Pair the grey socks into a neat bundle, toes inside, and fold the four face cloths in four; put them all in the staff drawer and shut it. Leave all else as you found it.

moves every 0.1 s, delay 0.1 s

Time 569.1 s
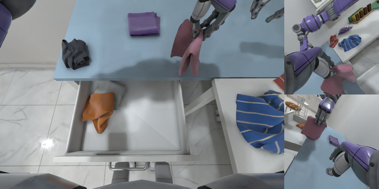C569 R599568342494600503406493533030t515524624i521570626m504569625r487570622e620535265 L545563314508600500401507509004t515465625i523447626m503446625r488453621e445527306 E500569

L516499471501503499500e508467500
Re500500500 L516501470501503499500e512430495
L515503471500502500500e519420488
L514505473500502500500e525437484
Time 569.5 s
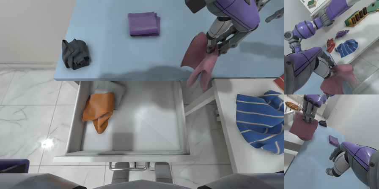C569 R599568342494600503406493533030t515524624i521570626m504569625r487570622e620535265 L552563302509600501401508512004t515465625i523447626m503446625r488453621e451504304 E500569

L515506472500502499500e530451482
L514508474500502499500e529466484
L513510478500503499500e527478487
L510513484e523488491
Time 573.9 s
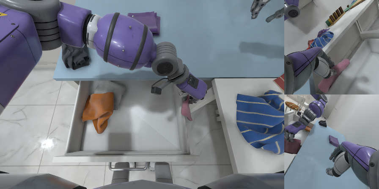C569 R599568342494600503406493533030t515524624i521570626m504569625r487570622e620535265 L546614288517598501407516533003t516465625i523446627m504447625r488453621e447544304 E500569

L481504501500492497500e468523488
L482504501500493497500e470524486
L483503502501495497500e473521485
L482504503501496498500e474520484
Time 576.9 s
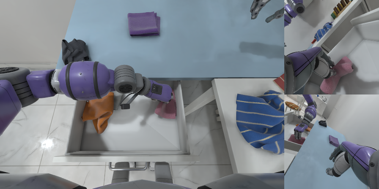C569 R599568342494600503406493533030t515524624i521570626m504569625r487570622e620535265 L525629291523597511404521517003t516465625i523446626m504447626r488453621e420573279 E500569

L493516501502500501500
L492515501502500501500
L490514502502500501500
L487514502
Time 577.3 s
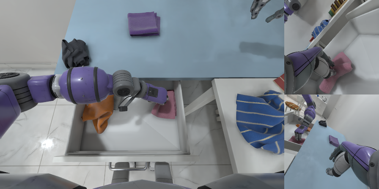C569 R599568342494600503406493533030t515524624i521570626m504569625r487570622e620535265 L521636292522596514404519518003t516465625i523446626m504447626r488453621e418574277 E500569

L485511502501499501500
L486507502501499501500
L485504502501500501500e490493499
L484503502e489490500
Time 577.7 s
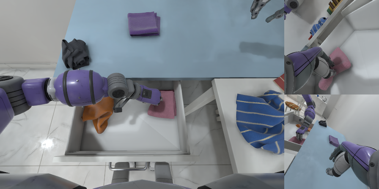C569 R599567342494600503406493533030t515524624i521570626m504569625r487570622e620535265 L515639293521597516403518518003t516465625i523446626m504447626r488453621e414572275 E500569

L483502503501500500500e489491498
L483502503e488491497
L484501502
L486501502
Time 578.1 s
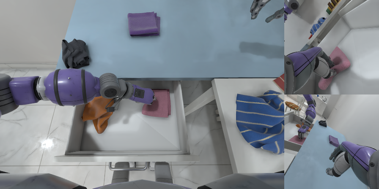C569 R599568342494600503406493533030t515524624i521570626m504569625r487570622e620535265 L508640294521596517403518518003t516465625i523446626m504447626r488453621e409569274 E500569

L488501502501500501500
L492500501
L496500501500500500500
hold
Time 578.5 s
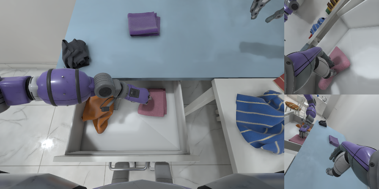C569 R599568342494600503406493533030t515524624i521570626m504569625r487570622e620535265 L504640295521596517403518518003t516465625i523446626m504447626r488453621e407567274 E500569

hold
hold
L499500501500499501500
L497500502501498501500
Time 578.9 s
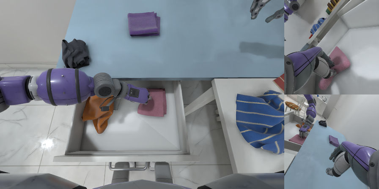C569 R599568342494600503406493533030t515524624i521570626m504569625r487570622e620535265 L504640295520596517403517518003t516465625i523446626m504447626r488453621e407567274 E500569

L495500503502498502500
L494500503501497503500i496522490
L494501504501496503500
L493500505502495503500
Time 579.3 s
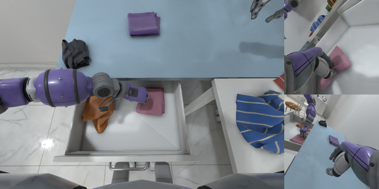C569 R599568342494600503406493533030t515524624i521570626m504569625r487570622e620535265 L501640296516597520402514514003t515465625i522446626m504447626r488453621e406568271 E500569

L493500505502495503500
L493500505502496503500
L495500504502497503500
L497500503501498502500
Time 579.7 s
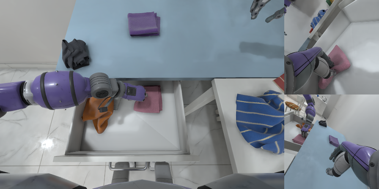C569 R599568342494600503406493533030t515524624i521570626m504569625r487570622e620535265 L499640298511597523401509508003t515465625i522447626m504447626r488453621e404569269 E500569

hold
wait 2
Lt504466485i497520491m501509495r500499500
Lt502480492i498508496m501501498r499492501
Lt500501499i499491500m500490500r500487501
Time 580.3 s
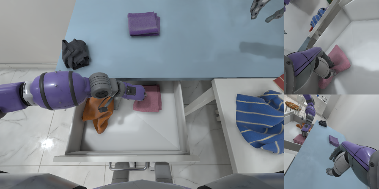C569 R599568342494600503406493533030t515524624i521570626m504569625r487570622e620535265 L498640299510597523401509507004t515465625i522446626m504446625r487451622e404569268 E500569

Lt500511500i499486500m500489499r500484500
L500500500500499500500t500513500i499483500m500486500
Lt500511500i499488498m500490500r500492499
Lt500503499i500494498m500495500r500494500
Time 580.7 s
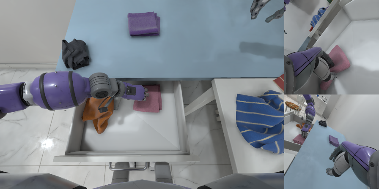C569 R599568342494600503406493533030t515524624i521570626m504569625r487570622e620535265 L498640299510597524401509507031t515476625i521429626m504431625r487435622e404569268 E500569

Li500501499
Lt500499500m500501500r500497500
Lt500496500i500499501r500501500
Lt501491499i500501500m500501500
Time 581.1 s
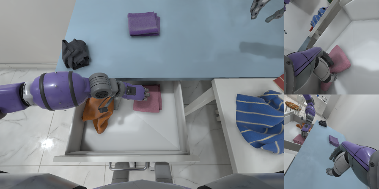C569 R599568342494600503406493533030t515524624i521570626m504569625r487570622e620535265 L498640299510597524401509507031t515476624i521429625m504430625r487431622e404569268 E500569

Lt501487497i500504499m500503499r500502500
Lt501490498r500502500
Lt500497500i500502500m500502500r500502500
Lt500502501i500499500r500502500
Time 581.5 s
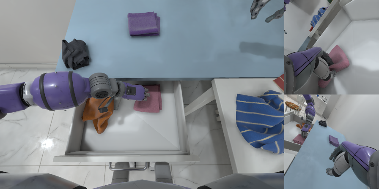C569 R599568342494600503406493533030t515524624i521570626m504569625r487570622e620535265 L498640299510597524401509507017t516465623i521432625m504433624r487434622e404569268 E500569

Lt500504501r500502500
Li500499500r500502500
Lt500502501i500499501
Lt500502501
hold
L499496499e498496502
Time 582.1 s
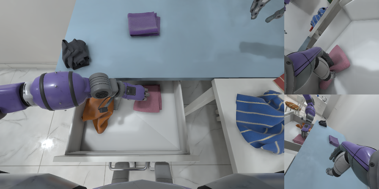C569 R599568342494600503406493533030t515524624i521570626m504569625r487570622e620535265 L498640299510597524401509507023t515469624i521431625m504433625r487436622e404569268 E500569

L498491498r500501500e496494502
L497485497
L497480495t500506500m500498500r500494500
L497476491497500499500
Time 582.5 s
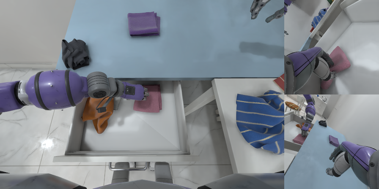C569 R599568342494600503406493533030t515524624i521570626m504569625r487570622e620535265 L497635297510597524401509506023t515470624i521431625m504433625r487437621e402566268 E500569

L495474487494499498500
L495472484493498498500e487485496
L495473484494498498500e488485496
L494473489494498498500e488484496
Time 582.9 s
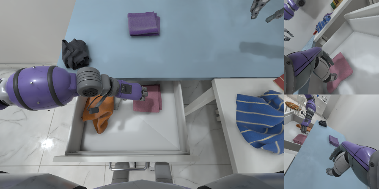C569 R599568342494600503406493533030t515524624i521570626m504569625r487570622e620535265 L495623291512598516401512504030t515476624i521431625m504431625r487430622e396560266 E500569

L493472494494498498500e489484497
L493469499496497497500e489482497
L493468502497497497500
L492467505498497497500
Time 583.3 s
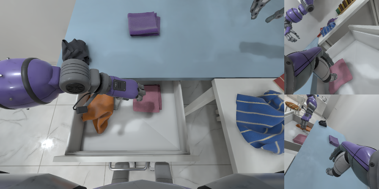C569 R599568342494600503406493533030t515524624i521570626m504569625r487570622e620535265 L493611289515598510401516499030t515476624i521431625m504431625r487430622e391553264 E500569

L491467506498497498500
L491470507498498498500
L492473509498498497500
L493478511498497497500
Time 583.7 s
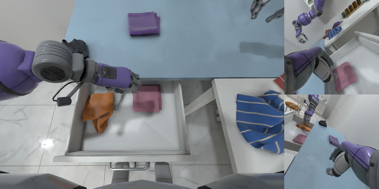C569 R599568342494600503406493533030t515524624i521570626m504569625r487570622e620535265 L489597292519598508402519495030t515476624i521431625m504431625r487430622e387546262 E500569

L493481512499497498500
L493483516501498499500
L494485519501499499500
L495486523501499499500e501492506
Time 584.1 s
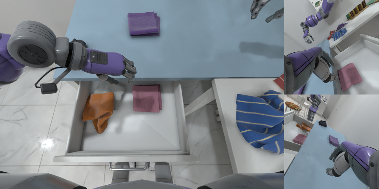C569 R599568342494600503406493533030t515524624i521570626m504569625r487570622e620535265 L486588298521597509403522491030t515476624i521431625m504431625r487430622e386542261 E500569

L495487528501499499500
L495489531501499499500
L495491533501498499500
L496493533501498499500
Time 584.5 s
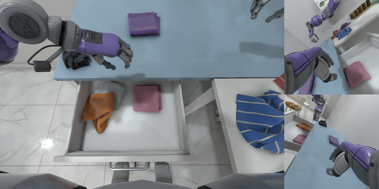C569 R599568342494600503406493533030t515524624i521570626m504569625r487570622e620535265 L484583310523597510403524490030t515476624i521431625m504431625r487430622e388541266 E500569

L497496530501499499500
L498497525
L499499517501499500500
L499499509
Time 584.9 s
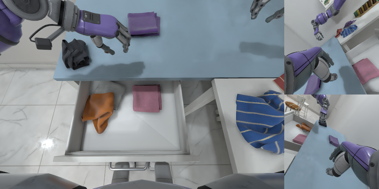C569 R599568342494600503406493533030t515524624i521570626m504569625r487570622e620535265 L483581322524596511404525489030t515476624i521431625m504431625r487430622e391542270 E500569

L500500503
L500500501
hold
Lt500503500i500498500m500497500r500497500
L500500504t500505500i500495500m500494500r500494500
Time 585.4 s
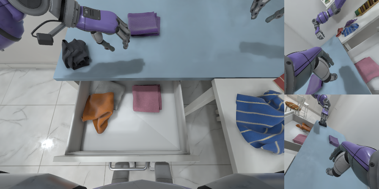C569 R599568342494600503406493533030t515524624i521570626m504569625r487570622e620535265 L482581324523596512404525488030t515476624i521431625m504431625r487430622e391542270 E500569

L500500510t500505500r500495500
L501500518
L501501524500500499500
L502502530
